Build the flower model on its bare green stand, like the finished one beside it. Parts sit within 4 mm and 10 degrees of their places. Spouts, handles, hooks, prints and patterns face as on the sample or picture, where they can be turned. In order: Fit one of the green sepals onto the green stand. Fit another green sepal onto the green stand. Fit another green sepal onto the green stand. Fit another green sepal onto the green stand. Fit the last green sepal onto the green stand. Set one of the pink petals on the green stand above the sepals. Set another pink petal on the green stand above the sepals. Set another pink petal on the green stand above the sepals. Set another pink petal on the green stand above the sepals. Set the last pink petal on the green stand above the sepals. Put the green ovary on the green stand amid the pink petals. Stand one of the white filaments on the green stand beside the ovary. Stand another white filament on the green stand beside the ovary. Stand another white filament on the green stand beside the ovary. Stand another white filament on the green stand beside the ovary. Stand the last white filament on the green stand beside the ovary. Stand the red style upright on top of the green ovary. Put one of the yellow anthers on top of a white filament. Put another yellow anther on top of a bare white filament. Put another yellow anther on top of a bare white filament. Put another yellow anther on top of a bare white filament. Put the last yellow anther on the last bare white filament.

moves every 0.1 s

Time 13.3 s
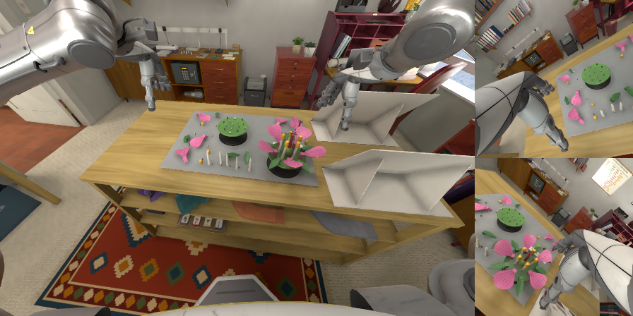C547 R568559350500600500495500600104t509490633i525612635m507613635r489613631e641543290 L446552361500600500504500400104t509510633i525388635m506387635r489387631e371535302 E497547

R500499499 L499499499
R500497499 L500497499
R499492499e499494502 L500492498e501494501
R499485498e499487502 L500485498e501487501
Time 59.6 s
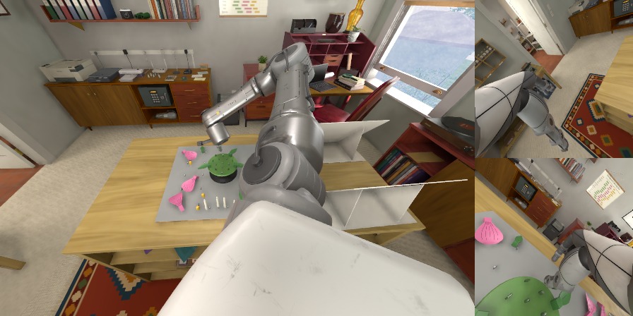C545 R477641415505598519489481598020t514525634i517577635m507547580r489543571e543535379 L359553245500600500590500456104t509510633i525388635m506387635r489387631e376536151 E435545

R486505507501517505500
R487505506501517505500
R487505505501518505500
R487505506501518505500
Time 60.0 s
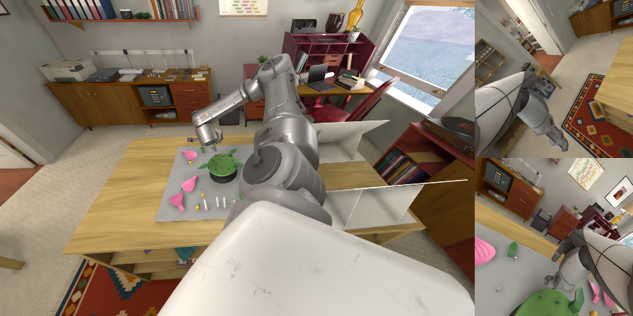C545 R471643418503598519517481597020t514525634i517577635m507547580r489543571e534542381 L359553245500600500590500456104t509510633i525388635m506387635r489387631e376536150 E435545

R487506506501518504500
R487506506501518504500
R487505506500517505500
R487505506500517505500
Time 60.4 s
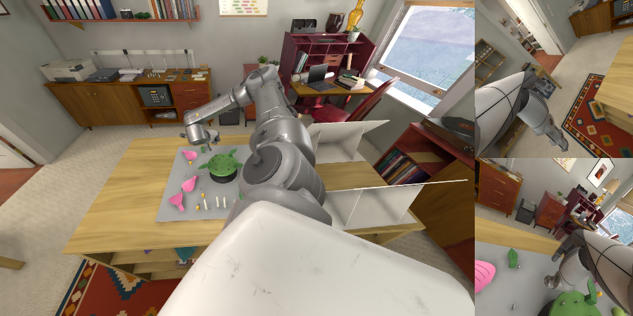C545 R465646422501598519543483589020t514525634i517577635m507547580r489543571e525549383 L359553245500600500590500456104t509510633i525388635m506387635r489387631e376536150 E435545

R487505507500518504500
R487505507500518504500
R487505506500517505500
R487505506501517505500
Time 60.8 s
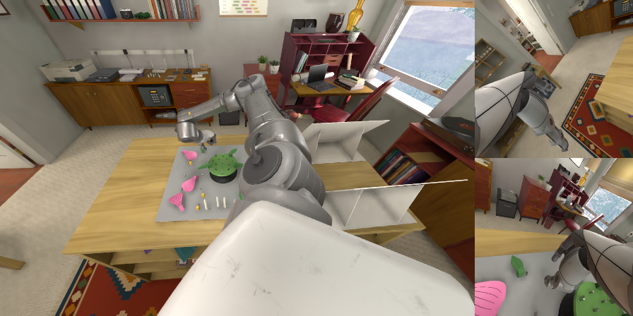C545 R460649425499598518566487574020t514525634i517577635m507547580r489543571e516556383 L359553245500600500590500456104t509510633i525388635m506387635r489387631e376536150 E435545

R487505507500518505500
R488506507500518504500
R488506506500518504500
R488507505500517505500
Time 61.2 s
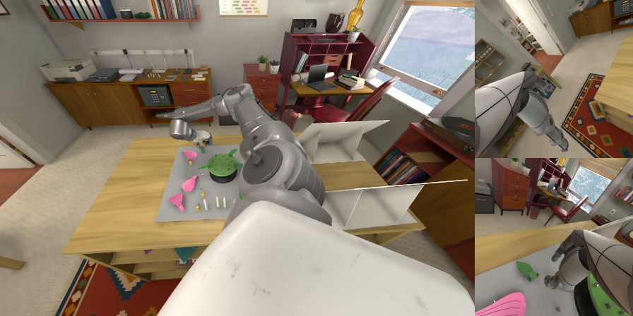C545 R454652428498598518584492554020t514525634i517577635m507547580r489543571e506563381 L360553245500600500590500456104t509510633i525388635m506387635r489387631e376536150 E435545

R488507505500517505500
R490508505500517505500
R492509504500516504500
R494509502500514503500
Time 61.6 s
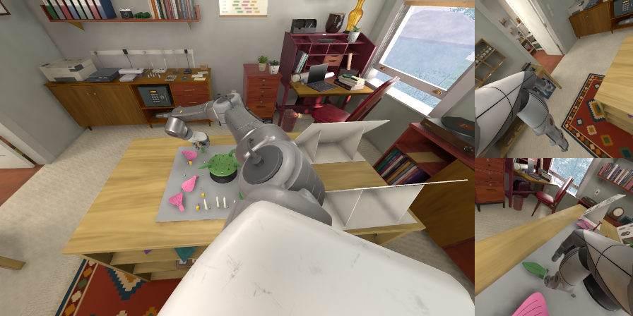C545 R450656431496598518594497534020t514525634i517577635m507547580r489543571e497569378 L360553245500600500590500456104t509510633i525388635m506387635r489387631e376536150 E435545

R497508500500510503500
R500506500500506502500
R501503499
hold
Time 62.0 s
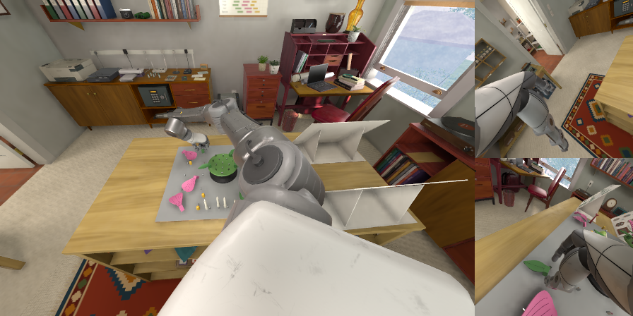C545 R449660431496598518597500523020t514525634i517577635m507547580r489543571e493573376 L360553245500600500590500456104t509510633i525388635m506387635r489387631e377536150 E435545

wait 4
R501498499
hold
hold
R500506501t500501500
R500513502t501504500i500496500
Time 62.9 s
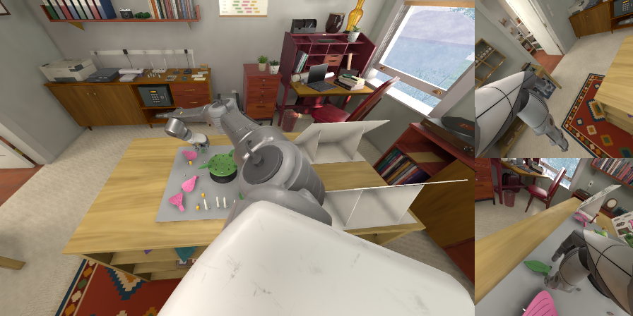C545 R449660431496598518597500524020t514525634i517577635m507547580r489543571e492573376 L360553245500600500590500456104t509510633i525388635m506387635r489387631e376536150 E435545

R500514501
R500508501t501504500i500496500
Rt500503500i499496500
R501499499t500503500i499496500
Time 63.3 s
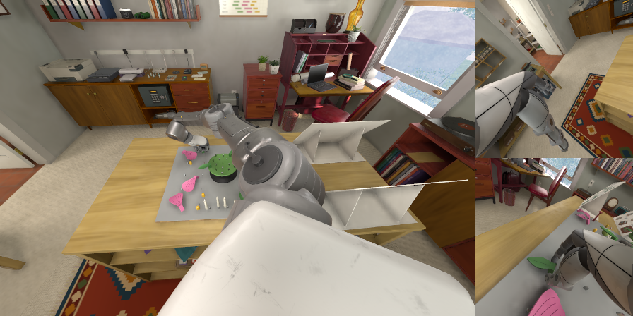C545 R449665433496598518597500524013t515530634i517573635m507547580r489543571e489576374 L360553245500600500590500456104t509510633i525388635m506387635r489387631e377536150 E435545

Rt501503500i500495500
Ri500494500
Rt500503501i500494500
Ri501493500
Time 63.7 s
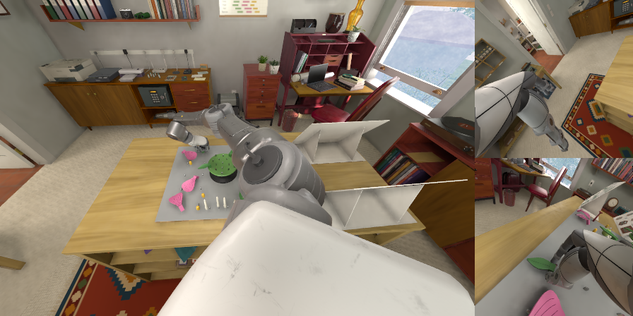C545 R449665433496598518597500524008t516533634i516569636m507547580r489543571e489576374 L360553245500600500590500456104t509510633i525388635m506387635r489387631e376536150 E435545

Rt501504500i501492499
Rt501506500i501491499
R500497498t500502499i500496499
R501494497t501513496i502486495m500500498r500500499
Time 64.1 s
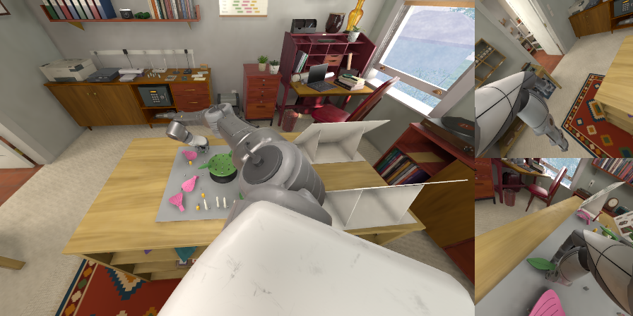C545 R448665433496598518597500524004t516535635i517564637m507547580r489543571e489576374 L360553245500600500590500456104t509510633i525388635m506387635r489387631e376536150 E435545

R504486495501498501500t502524491i504476490m500500496r500500497
R508478492502495501500t502521493i503481493
R516473483503492502500t502517494i503484494m500500497r500500497
R524472475504490502500t502520493i504481493m500500497r500500497
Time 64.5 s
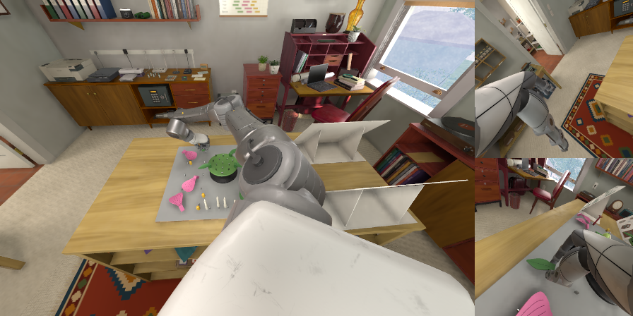C545 R451657429493598521595501531003t516536634i517563636m507547577r489543568e500569379 L360553245500600500590500456104t509510633i525388635m506387635r489387631e377536150 E435545

R529473470505489502500t502523492i504478491m500500497r500500497
R529474468505488502500t503526490i504475488m500500497r500500497
R529475468505488502500t503528489i504472487m500500497r500501497
R529477469505489501500t504531486i506470485m500500497r500501497
